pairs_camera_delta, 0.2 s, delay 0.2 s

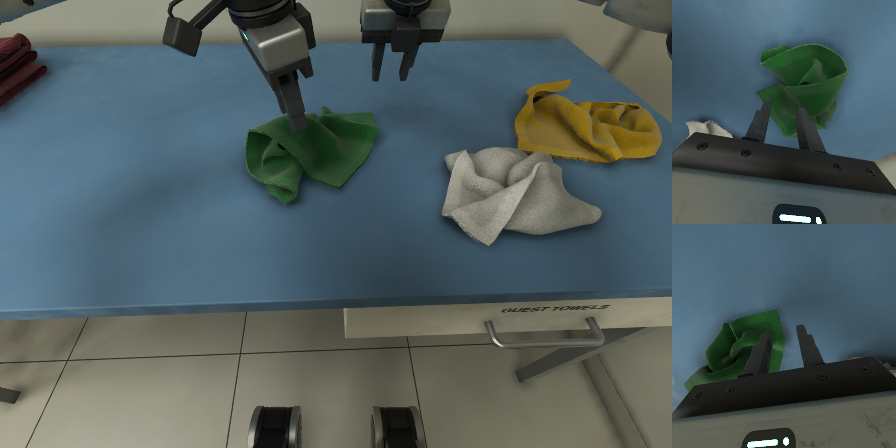R 90 -254 505, -1 31 95, 100 -3 2, 35. L -59 -150 407, 12 51 85, -43 -75 51, 35. Base. Head 0 52. Camera 1154, 0 -62 -79

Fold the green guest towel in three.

R: position x=-17 y=+1 z=+16 rotation rx=-0.6 ry=+0.0 rz=+0.0 | L: position x=+15 y=+8 z=+9 rotation rx=+1.8 ry=-5.6 rz=-13.2 | base forward=+0 left=+0 turn_left=+0.0
